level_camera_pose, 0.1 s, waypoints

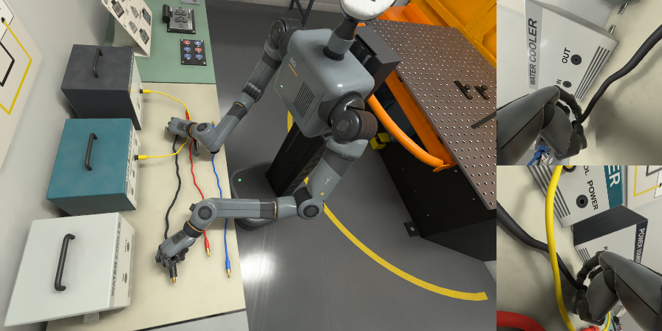R -172 886 663, -18 82 55, -95 -29 12, 0, tips 16 34 106, 24 53 109, 6 44 65, -13 41 58. L -103 867 97, -1 80 -59, 87 30 40, 0, tips 17 -33 107, 25 -54 109, 6 -44 65, -13 -41 58. Base. Camera 1719, 16 86 49, 98 -18 0
R457722416482582555405471512000t500500500i500500500m500500500r500500500 L474717274499580441587530540000t500500500i500500500m500500500r500500500 B500500500

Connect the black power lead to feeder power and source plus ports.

R456713417476579556403475495000t502508498i499491496m500501498r500502498 L473699287493579439595524520000t502488494i499513492m500499499 B501500500
